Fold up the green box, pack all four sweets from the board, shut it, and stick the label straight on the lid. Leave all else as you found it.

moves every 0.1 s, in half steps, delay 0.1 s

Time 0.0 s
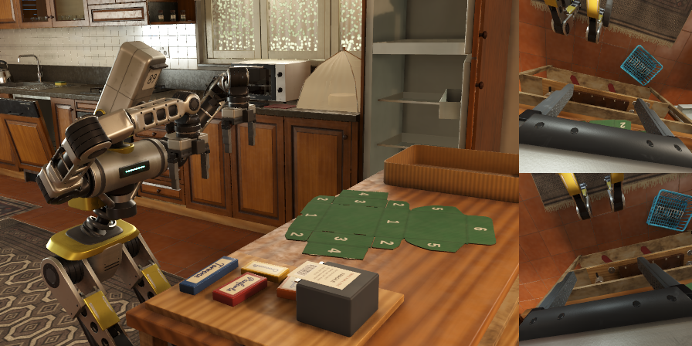C515 R452601619500600500558500582110e402558569 L484591676500600500557500582110e470551745

hold
R500496500 L500496500
R500486500e500486500 L500486500e500486500
R500472500e500472500 L500472500e500472500
R500460500e500460500 L500460500e500460500
R500452500e500456502 L500452500e498456500
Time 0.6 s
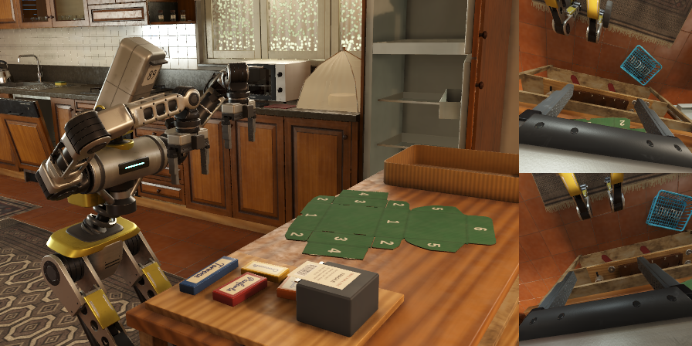C515 R452596619500600500558500582110e402553569 L484585676500600500557500582110e470546745

R500448500e500454502 L500448500e498454498
R500454500e500456500 L500454500e500456500
R500456500e500456500 L500456500e500456500
R500458500e500458500 L500458500e500458500
R500458500e500458500 L500458500e500458500
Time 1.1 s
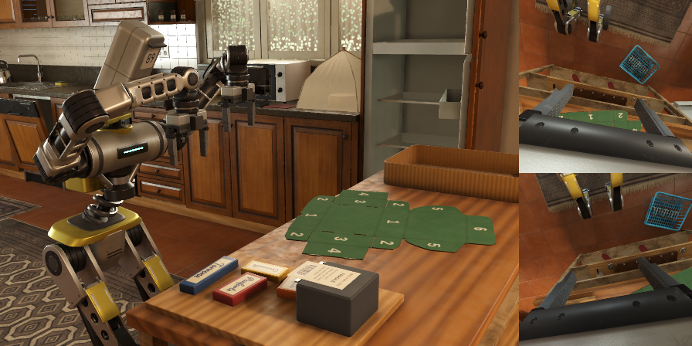C515 R452584619500600500558500582110e402543569 L484573676500600500557500582110e469536745

R500460500e500458500 L500460500e500458500
R500462500e500460500 L500460500e500458500
R500460500e500460500 L500460500e500460500
R500460500e500460500 L500460500e500460500
R500460500e500460500 L500460500e500460500
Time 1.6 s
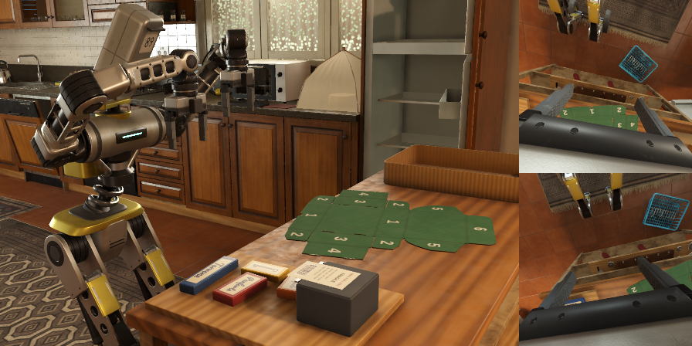C515 R452573619500600500558500582110e402532569 L484562676500600500557500582110e469525745

R500462500e500460500 L500462500e500460500
R500468500e500462498 L500468500e502462502
R500480500e501472496 L500480500e504472503
R500492500
hold
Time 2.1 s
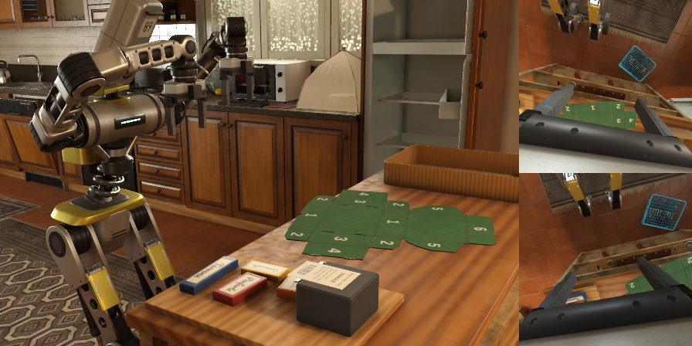C515 R452565619500600500558500582110e402522569 L484554676500600500557500582110e470515745

hold
hold
hold
B500500501
B502500509
B506500521
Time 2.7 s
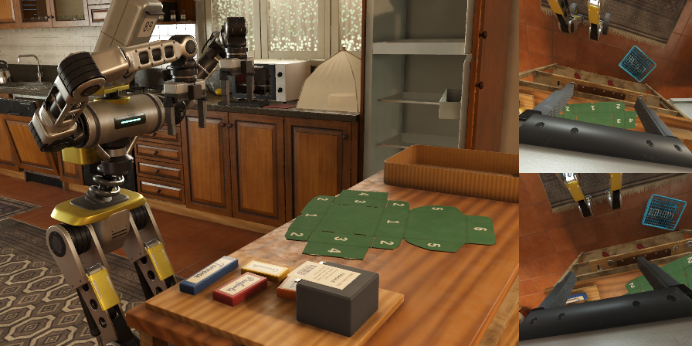C515 R453565619500600500557500582110e403522569 L484555676500600500557500582110e469515746

B510500534
L502500500 B513501546
R502500502 L500500502 B515501556
B518501565
B520501571
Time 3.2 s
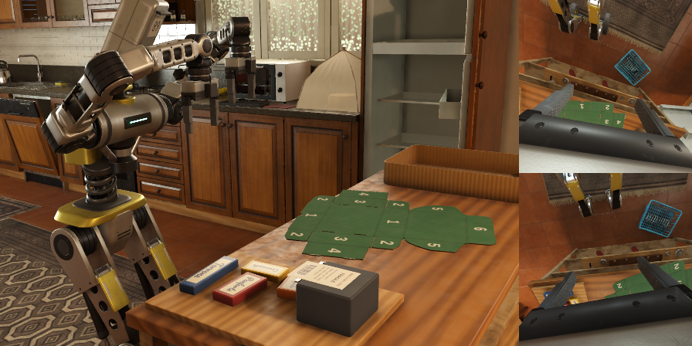C515 R463565626500600500546500589110e420522570 L487554687500600500546500589110e463515754

B521501575
B521501576
B520502576
B520502573
L500500502 B518501568
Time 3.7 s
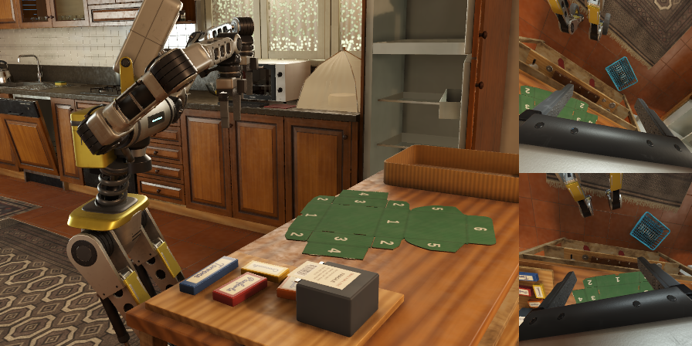C515 R484565647500600500517500599110e463522582 L488555712500600500517500599110e443515769

B516501560
B514501550
B511500539
L502500498 B507500527
B504500514
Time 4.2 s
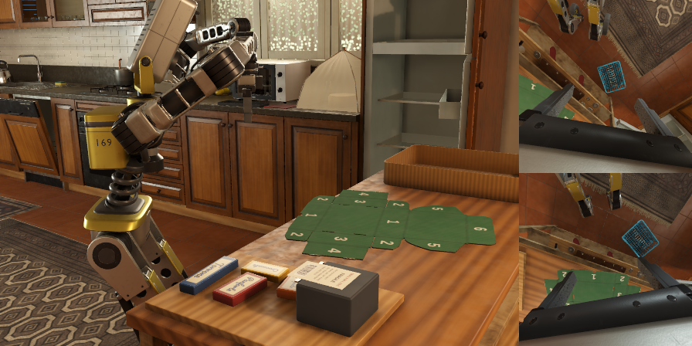C515 R492565662500600500499500600110e481522592 L485555727500600500498500600110e432515774

R498500498 L500498498 B503500500
R500500498 B506500486
B513500473
R502500498 L502500498 B520499460
B526499449
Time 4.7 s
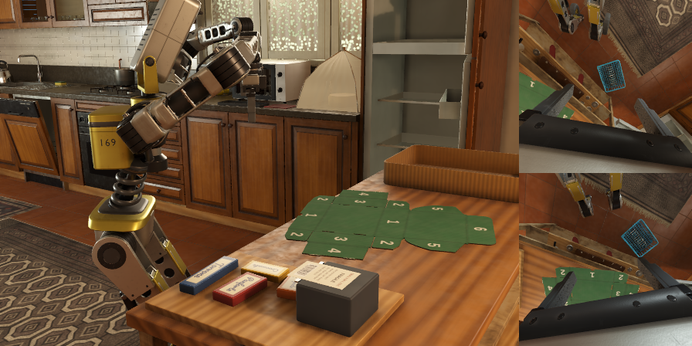C515 R495565661500600500500500600110e483522591 L489554726500600500500500600110e438515774

L503500496 B530498440
R500500498 B534498432
B537498427
B538498424
B538497423
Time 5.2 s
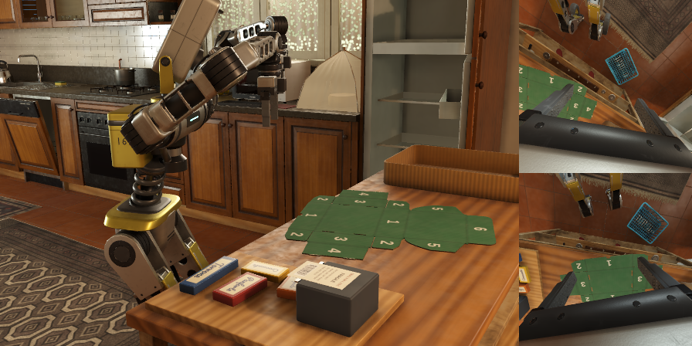C515 R511565637500600500526500597110e480522570 L522554701500600500526500597110e489515758

R498500498 B537497425
B535497430
B532498437
B527499445
B522499455
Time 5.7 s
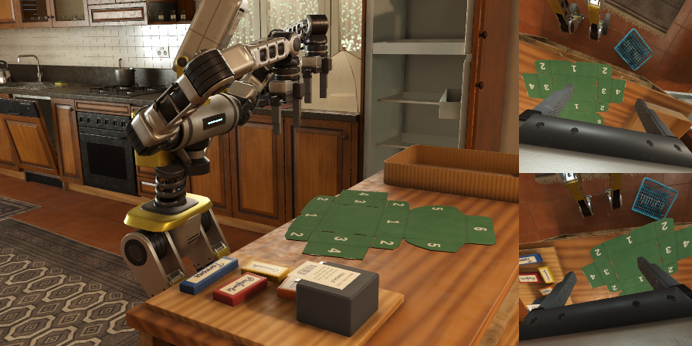C515 R519565611500600500548500588110e474522555 L545554671500600500548500588110e522515738

R499498504 B516499468
L498500502 B509500481
hold
R499500504 L499500506
R500500502
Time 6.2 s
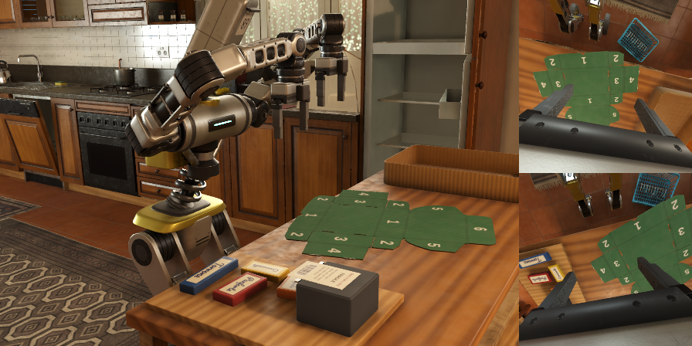C515 R520565599500600500557500582110e470522549 L552555656500600500557500582110e537515725

L500500500
hold
hold
hold
hold
L504500503500498500500
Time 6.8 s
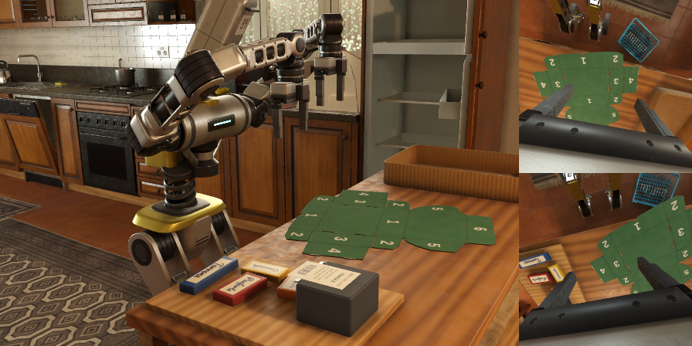C515 R520565600500600500557500582110e470522549 L552554657500600500557500582110e537515726

L507498507498496500500
L512498513496492499500e493504513
L517498518496490499500e488504518
L520496522494488499500e488508522
L523496529494484499500e487512526
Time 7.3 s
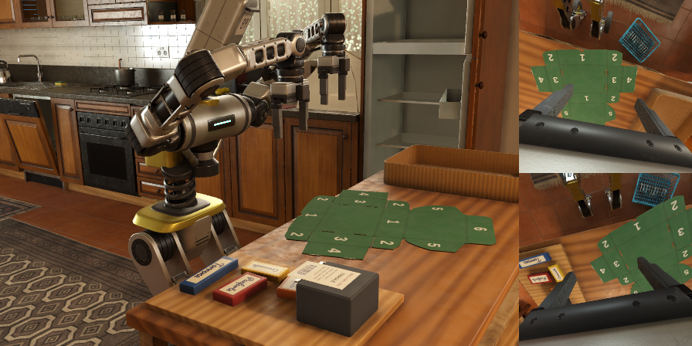C515 R520565600500600500557500582110e470522549 L555554660500600498552502586110e535516729

L526498534494482499500e486514528
L530500536492482498500e486518532
L531500541490480500500e483522535
L532502545489478502500e483526535
L531508547489478502500e485530536
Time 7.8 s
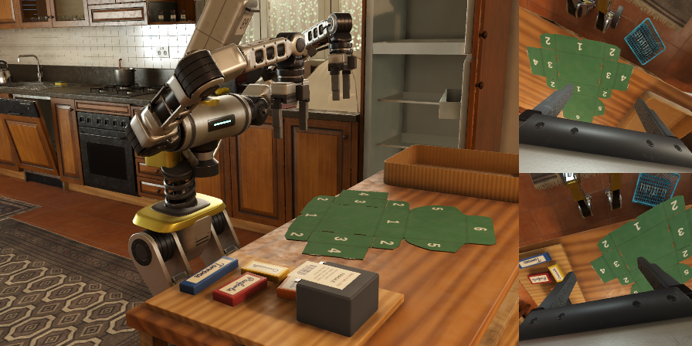C515 R520565600500600500557500582110e470522549 L562554670502599490536509593110e532520737

L533512549487478502500e484534538
L533516549485476503500e487540536
L531522547487478506500e489544533
L528530544486480507500e492546529
L527536538486482509500e497552528
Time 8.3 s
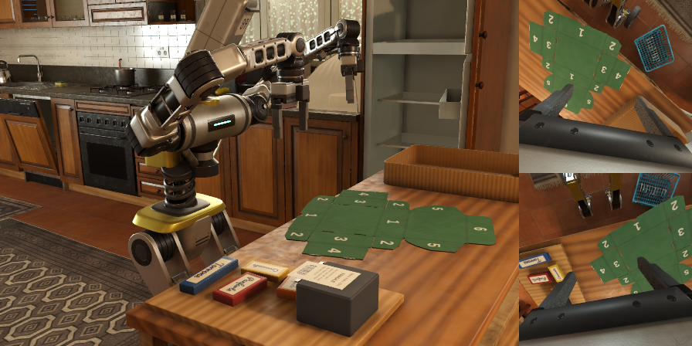C515 R520565600500600500557500582110e470522549 L571558683501597477516522596110e528531746

L528540532486482509500e502554523
L528546526486484511500
L525550517487488512500e510554512
L523552507489492512500e515552505
L521554496491494513500e520552500
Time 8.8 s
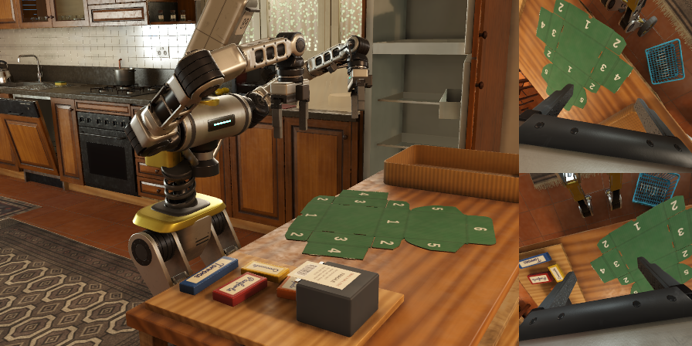C515 R520565600500600500557500582110e470522549 L578570690496593464499536593110e529545752

L521554488492496511500e525554495
L519552477494500509500e531546488
L516550469498502510500e534538482
L515548464500504508500e537532477
L514542460501506506500e538530473
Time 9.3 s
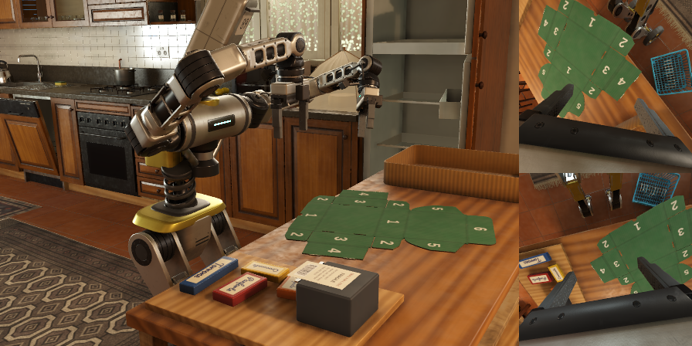C515 R520565600500600500557500582110e470522549 L583584684487590459495541591110e536558750

Re500500500 L514538458503508505500e539520469
L513532456507508504500e539510467
Re500498500 L514526452510510500500e540500461
Re500498502 L513524456513510498500e536494462
Re498500502 L513516464513508496500e531490467
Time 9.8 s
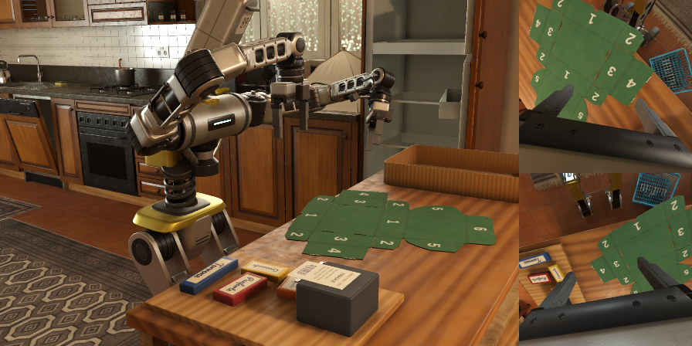C515 R520565600500600500557500582110e470522549 L587593672481592466501534594110e548562739

L512512468513506494500e527486465
L514508472514506493500e523478468
L514504478516506491500e520476471
L516500483516506491500e518472471
L517498487516504491500e513472476
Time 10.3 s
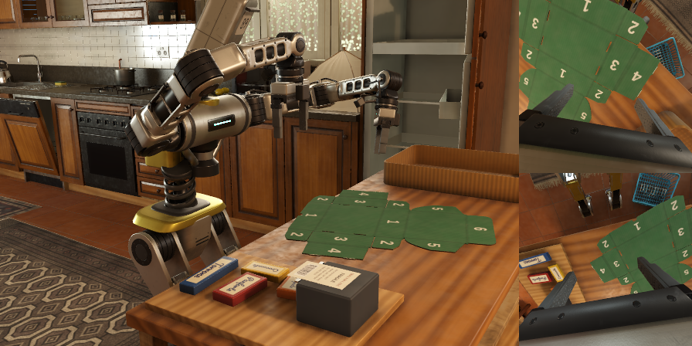C515 R520565600500600500557500582110e470521550 L590595665485597479508522597110e554558732

L518494491514502489500e511472478
L517492495514502489500e508470479
L515492499512502490500e505472483
L514490501512500490500e502478488
L514490503510500492500e502480488
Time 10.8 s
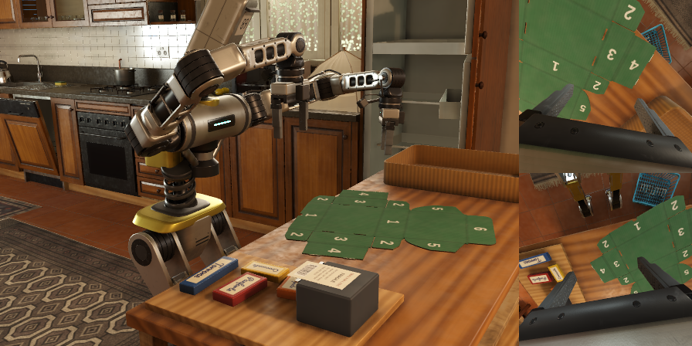C515 R520565600500600500557500582110e470522550 L595593664494600492512508599110e556550726

L512492502509500494500e502480488
L510494502507500493500e502484490
L508494502505498495500e502488492
L505496503503500496500e501494496
L504498503502500498500e500498498
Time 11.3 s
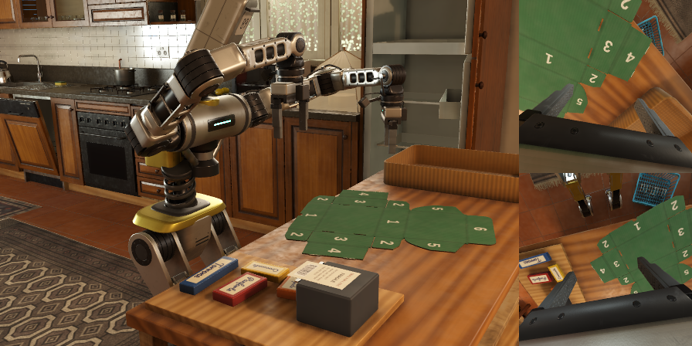C515 R520565600500600500557500582110e470522550 L598591665500600500511500599110e557545723

Le500498498
hold
hold
R514514491498500498460 L504508503500500500460
R533530476497498493460 L509516504500500500460
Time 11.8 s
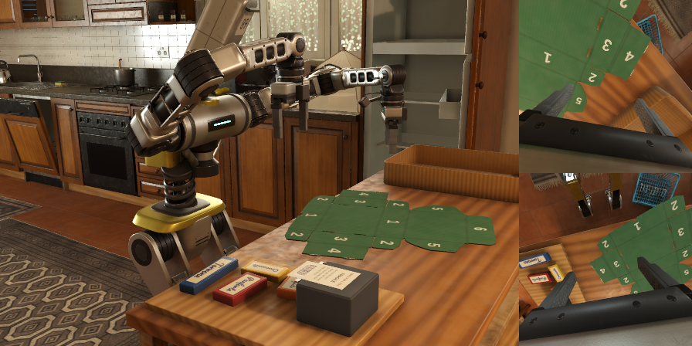C515 R521565600500600500557500582108e470522550 L598591665500600500511500599110e557545723

R555552460496498491460 L515528507500500500460
R571568449496498487460 L517534507500500500460
R581578441495498485460 L516544509500500500460
R586582437493496482470 L516552509500500500464
R585586439493496482500 L517558507
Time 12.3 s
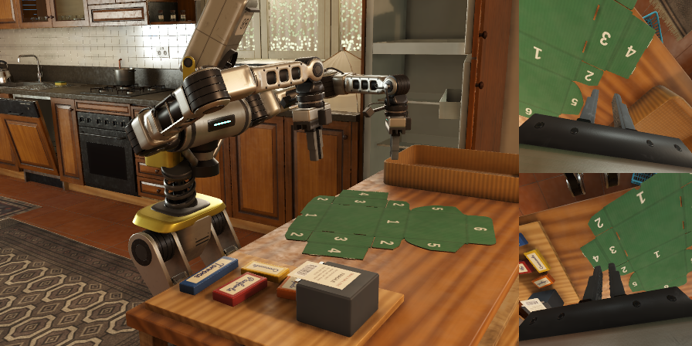C515 R538582587511599496555497583000e474530546 L602600667500600500511500599011e558548723

R583588441493496482500e523546496 L515562507498500500500
R581590443493496482500 L511562506
R576594446493496482500 L509562506
R573600449493498482500 L507558504
R569604450493498482500 L506554501
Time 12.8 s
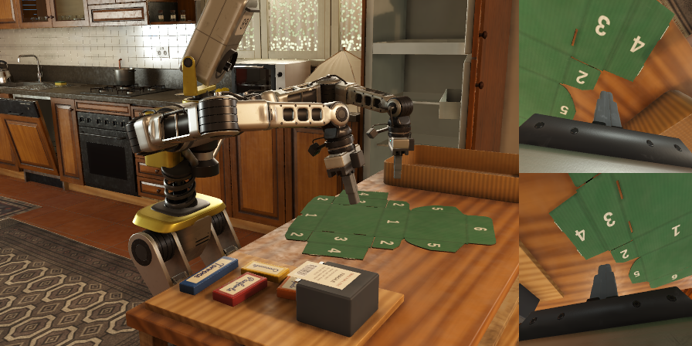C515 R561609571527596491552494585000e481548545 L605618669500600500511500599000e559554723

R559596459495496485500 L506546501e503506495
R545580468496498487500 L504538503
R526546483498498491500 L502520500
hold
hold
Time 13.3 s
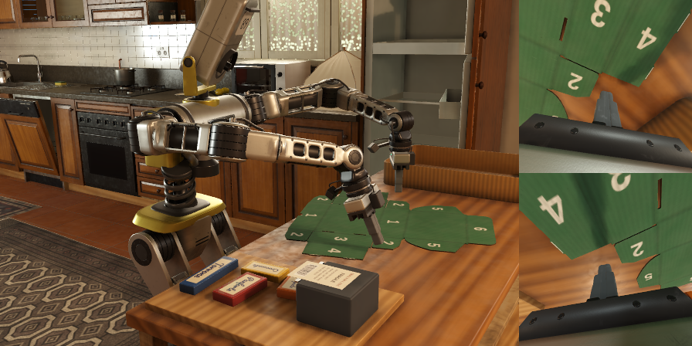C515 R571626564535593488549492587000e485558547 L606627669500600500511500599000e560555722

hold
R504516509 L499516496
R507530516 L495530493
R507532516 L496532491
R506522513 L496520491
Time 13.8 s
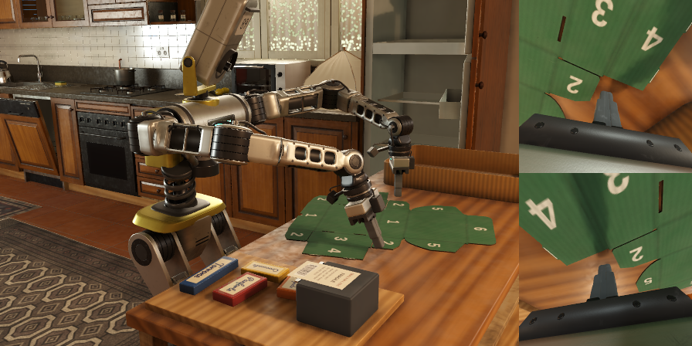C515 R572630566535593488549492587000e487561549 L605631668500600500511500599000e560557721

R504510511 L496510489
R504504513 L494502487
R506502513 L496500487
R502500511500502500500 L498498487
R490500498502506502500 L503498474500504500500
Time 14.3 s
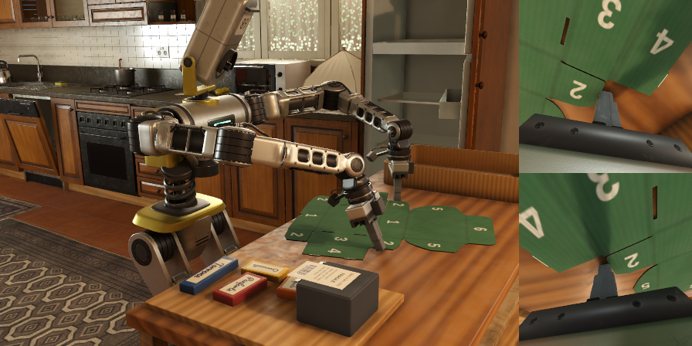C515 R572632568535593488550493587000e488562550 L605632665500600500511500599000e561557719

R479500484505510507500 L509498457498510500500
R469502471509514516500 L512498437498516502500
R464502466512516523500 L517500426498518502500
R462502466515518525500 L518500418498520502500
R462502466516518523500 L517498414498522500500
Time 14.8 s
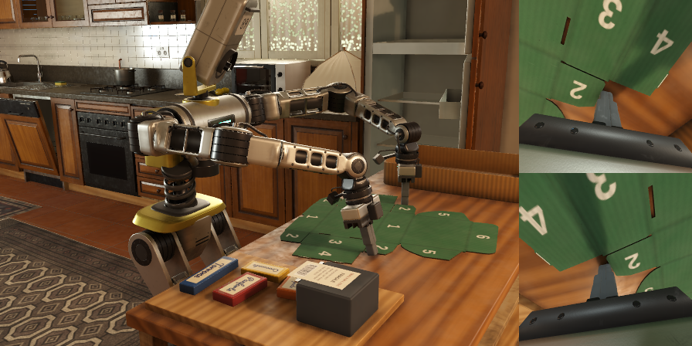C515 R565632560521597488561496579000e486561548 L608632653500600501522499598000e565557709

R463502470516518522500 L514498417498520500500
R464500477516516522500 L511498425496518501500
R473500484515512517500 L506498438496514501500
R484498491512510511500 L501498453498510502500
R494492499507504505500 L498490471498506502500
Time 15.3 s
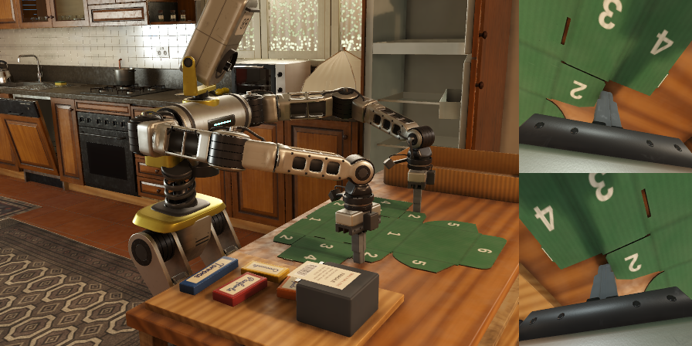C515 R556632551502600498572500569000e485563547 L613632637500600501537499593000e568559691

R501484506 L495484483e497486493
R506474511 L494476487
R507468514502500498500 L493470486
R509468516 L489468484
R509472516 L491472486496500501500
